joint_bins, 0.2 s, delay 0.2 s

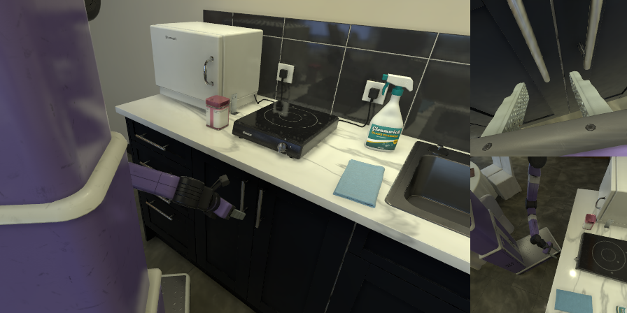R joints 24 -20 80 83 65 -59 -73, 191 -436 736, 46 -56 -69, -77 -63 0, 57. Torso joints 553. Camera -555 -326 1398, 85 -12 -51, -12 -99 4

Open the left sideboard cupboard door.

126 134 130 130 118 129 137 133 128
